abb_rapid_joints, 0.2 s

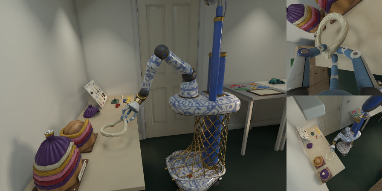R joints -32 50 -29 123 -40 -55 -150, 587 169 140, 64 49 -60, -47 -36 -80, 23, tips 0 -30 147, 11 9 147, -12 8 147. Torso joints 584. Base. Camera 518 1127 610, -7 -95 -30, -99 10 -7
MoveAbsJ [-32.3,49.7,-28.6,122.5,-40.0,-55.3,-150.3], vmax, fine, tool0;
g_MoveTo 23.4;
Set_thumb [0.0,-29.9,147.1];
Set_index [11.3,8.8,146.7];
Set_middle [-12.3,8.5,147.3];
Set_torso [584.3];
Set_base [0.0,0.0,0.0];

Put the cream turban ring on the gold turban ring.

MoveAbsJ [-33.5,46.6,-29.0,122.6,-40.4,-52.0,-148.4], vmax, fine, tool0;
g_MoveTo 8.5;
Set_thumb [0.0,-21.1,144.5];
Set_index [10.7,3.2,145.1];
Set_middle [-12.6,3.0,146.4];
Set_base [0.0,-0.1,0.0];
